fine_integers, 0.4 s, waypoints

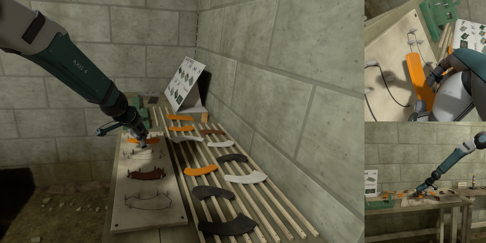R 620 -430 46, -3 -47 -88, 100 -9 1, 16, tips 17 24 106, 17 65 108, 6 46 62. Base. Camera -91 -394 425, 90 -21 -38, -20 -98 5
61988,-42978,4569,20347,18590,-4972,1635,1702,2378,10627,1747,6463,10812,636,4564,6208,0,0,0

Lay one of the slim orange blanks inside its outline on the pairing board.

61974,-42992,4587,20328,18631,-4907,17,1644,2669,10408,1978,5572,10411,639,4567,6199,3590,-7,-56
